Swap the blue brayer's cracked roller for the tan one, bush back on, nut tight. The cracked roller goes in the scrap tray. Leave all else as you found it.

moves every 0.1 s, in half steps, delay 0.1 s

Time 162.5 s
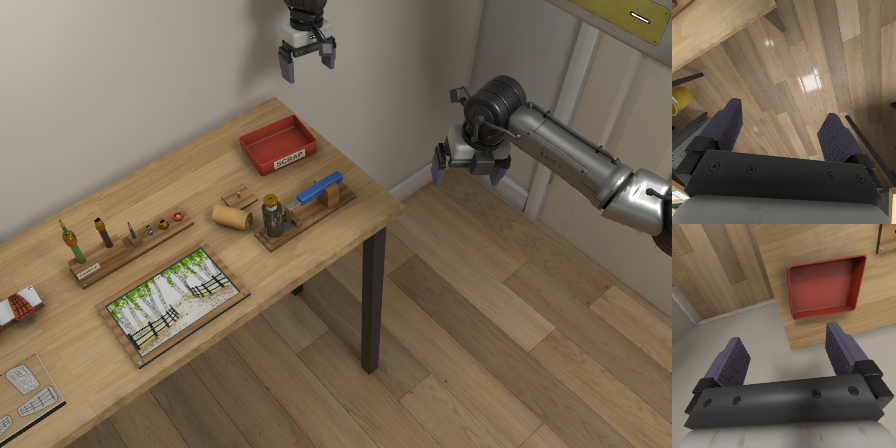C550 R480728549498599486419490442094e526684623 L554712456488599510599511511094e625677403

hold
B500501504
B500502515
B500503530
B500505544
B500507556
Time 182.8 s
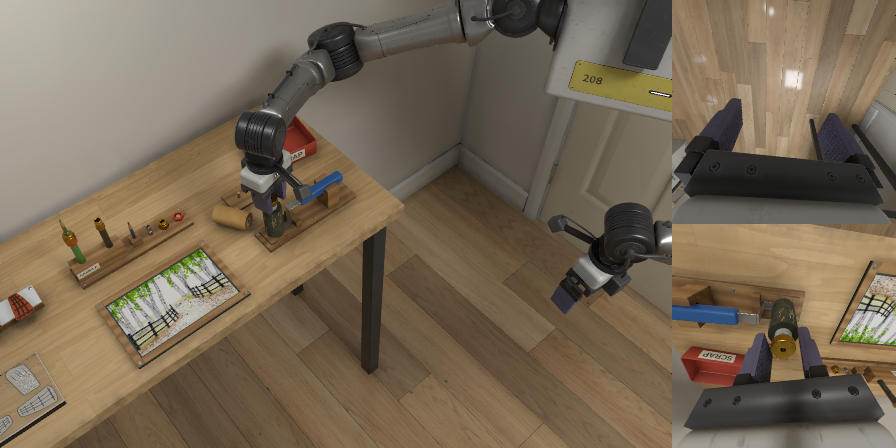C550 R464743469499600500438500421035e495709543 L606748418484599503581511557094e694713407

R500502500500610500500
R500500500500610500500
R500500500500604500500
R500500500500564500500
R500500500500522500500
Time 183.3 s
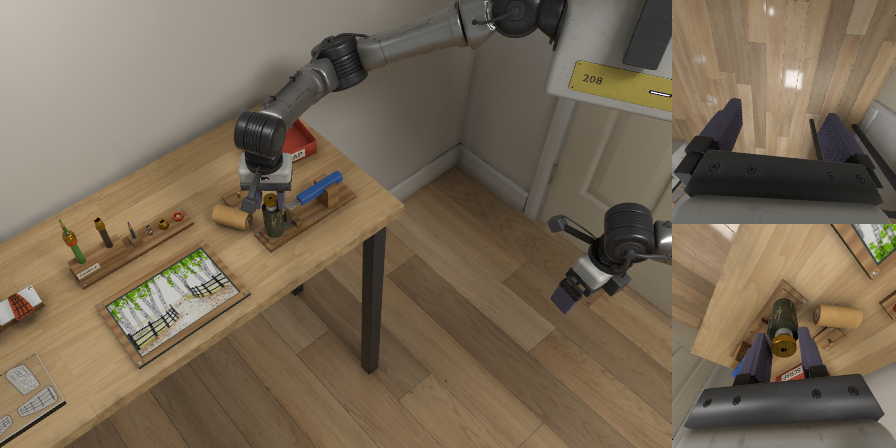C550 R464744469500600500400500510035e498715541 L606748418484599503581511557094e694713407

hold
hold
R500500500500498500465
hold
R500500500500492500500
R500500500500480500500
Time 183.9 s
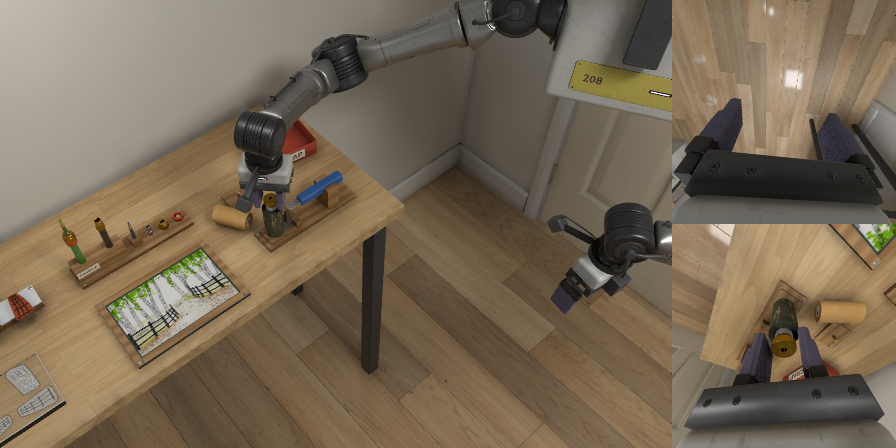C550 R464743469500600500401500511035e498715541 L606748419484599503581511557094e694713407

R500500500500444500500e493482509
R500500500500408500500
R500500502500394500500
R500500500500390500500
R500500500500388500500
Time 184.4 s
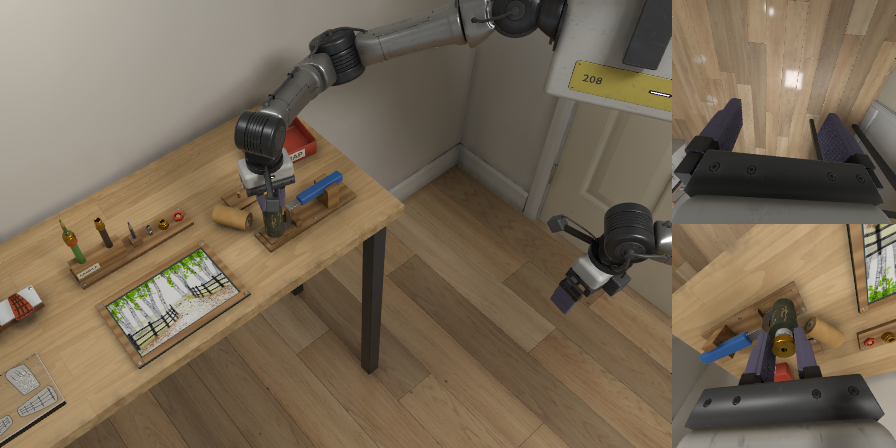C550 R464743469500600500412500452026e496711543 L606748419484599503581511557094e694713407

R500500500500388500500
R500500500500390500500
R500500500500390500500
R500500500500390500500
R498500500500390500500
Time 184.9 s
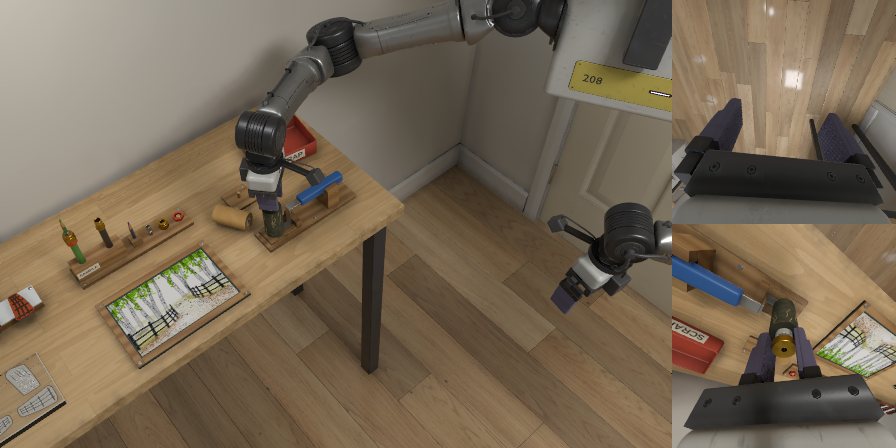C550 R464743469500600500497500400026e495707544 L606748419484599503581511557094e694713407

R498500500500390500500
R500500498500390500500
R500498498500390500500
R500498500500388500500
R500498500500388500500
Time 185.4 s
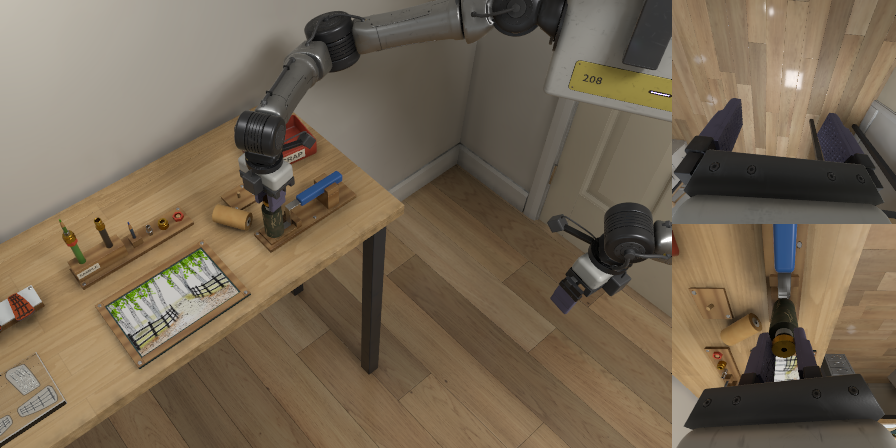C550 R464743469500600500590500456026e494703545 L606748419484599503581511557094e694713407

R500498500500390500500
R500498500500390500500
R500500500500388500500
R500500500500390500500
R500498500500390502500
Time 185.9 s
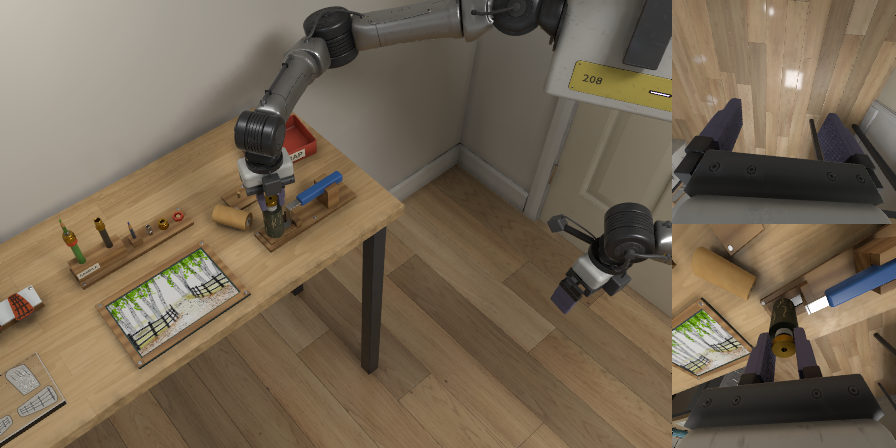C550 R464743469500600500588500547026e493702545 L606748419484599503581511557094e694713407

R500498500500388502500
R500500500500390500500
R500500500500390500500
R500498500500388500500
R500498500500390500500
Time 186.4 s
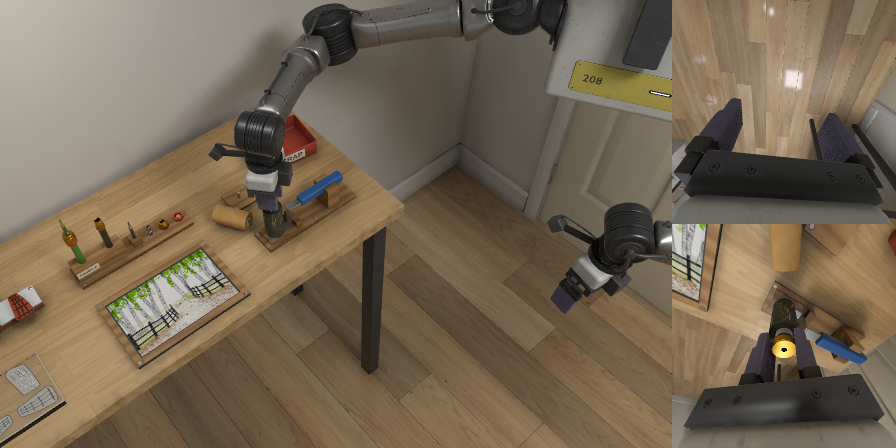C550 R464743469500600500505500600026e493700545 L606748418484599503581511557094e694713407

R500500500500390500500
R500500500500390500500
R500498500500396500500
R500498500500434500500
hold
